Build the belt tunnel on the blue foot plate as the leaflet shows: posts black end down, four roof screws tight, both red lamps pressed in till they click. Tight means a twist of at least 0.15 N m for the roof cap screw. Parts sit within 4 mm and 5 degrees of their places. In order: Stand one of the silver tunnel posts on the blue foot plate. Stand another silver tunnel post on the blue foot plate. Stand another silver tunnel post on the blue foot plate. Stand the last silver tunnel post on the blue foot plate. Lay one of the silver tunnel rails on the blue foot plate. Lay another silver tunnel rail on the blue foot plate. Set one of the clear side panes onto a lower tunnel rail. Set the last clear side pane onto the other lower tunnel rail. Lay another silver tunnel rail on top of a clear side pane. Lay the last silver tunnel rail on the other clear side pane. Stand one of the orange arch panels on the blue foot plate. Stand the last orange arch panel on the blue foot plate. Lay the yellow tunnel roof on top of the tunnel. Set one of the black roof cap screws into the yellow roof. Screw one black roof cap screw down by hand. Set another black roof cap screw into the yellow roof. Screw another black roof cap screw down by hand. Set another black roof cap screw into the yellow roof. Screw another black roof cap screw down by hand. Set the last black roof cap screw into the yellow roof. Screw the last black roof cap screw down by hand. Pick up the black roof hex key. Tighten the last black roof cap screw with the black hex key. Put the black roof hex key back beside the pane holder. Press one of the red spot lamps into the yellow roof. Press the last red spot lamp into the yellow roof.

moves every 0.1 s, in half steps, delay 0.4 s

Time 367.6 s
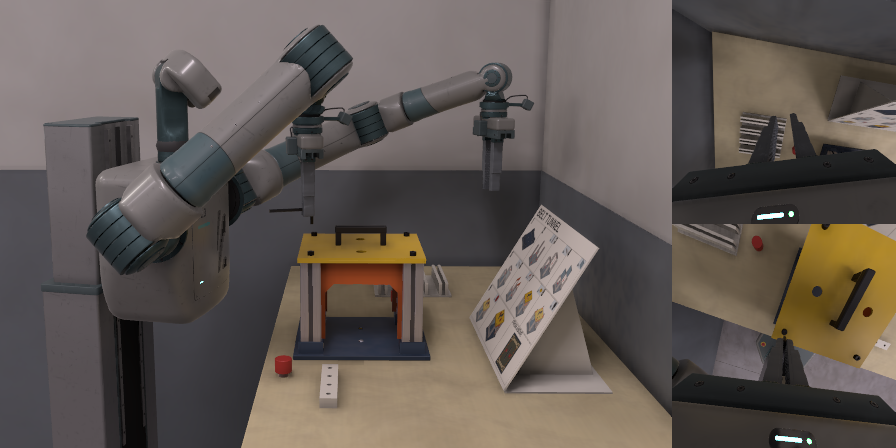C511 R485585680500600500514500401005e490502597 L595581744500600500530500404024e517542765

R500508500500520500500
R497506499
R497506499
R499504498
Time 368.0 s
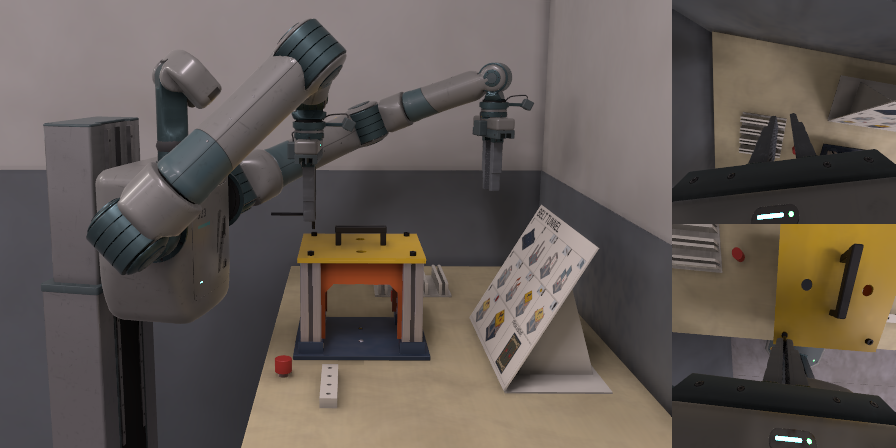C511 R486588681500600500487500401005e487500599 L595581744500600500530500404024e517542765

R498502496500494500500
R498502496500490500500
R496500497500496500500
R497500499500506500500
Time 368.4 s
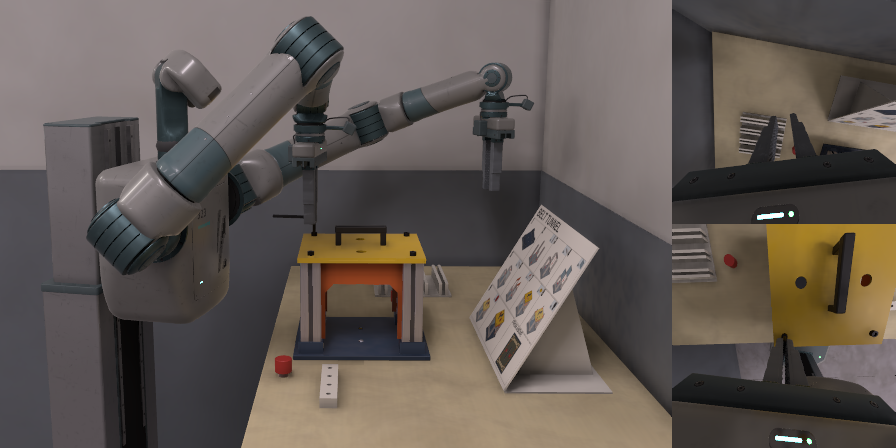C511 R486590682500600500481500402005e487500599 L595581744500600500530500404024e517542765

R498500501500514500500
R498500501499516498500
R498500501499514498500
R497500499500510500500
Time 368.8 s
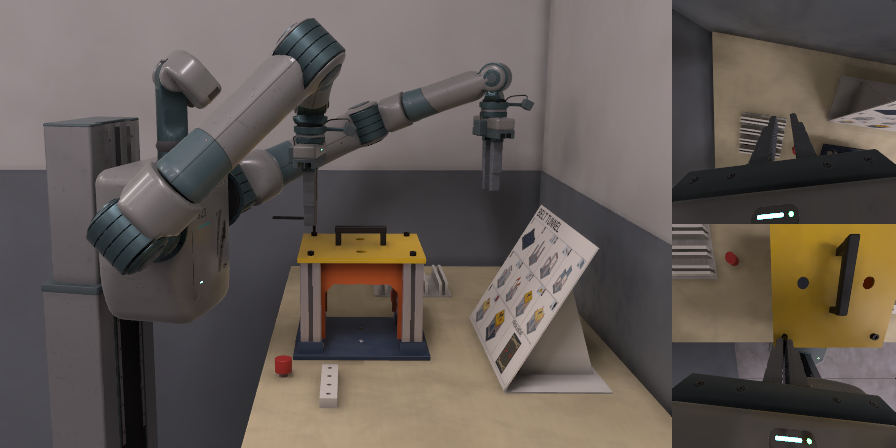C511 R486590682500600500484500401005e488500599 L595581744500600500530500404024e517542765

R497500499500510500500
R497502499500510500500
hold
hold
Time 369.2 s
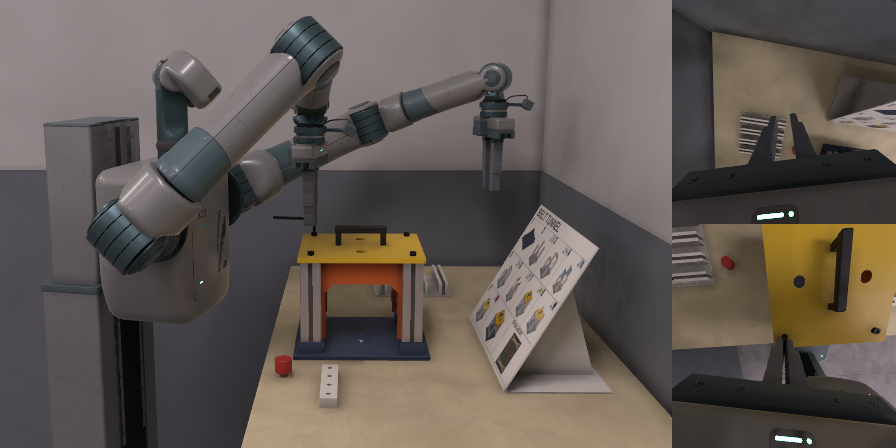C511 R486590682500600500476500403005e486499600 L594581743500600500530500404024e517542765

hold
hold
R497500499500516500500
R498500501500532500500
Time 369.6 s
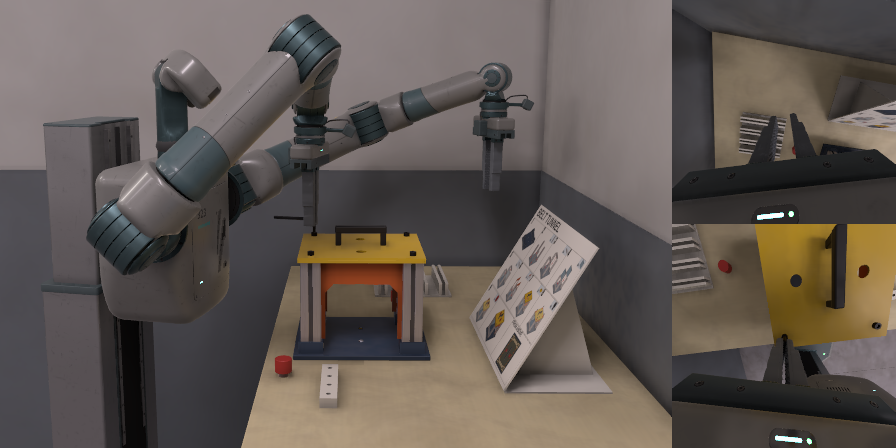C511 R486590682500600500472500404005e486499601 L594581743500600500530500404024e517542765

R498500501500544500500
R498500501500548500500
R497498499500494500500
R496498497
hold
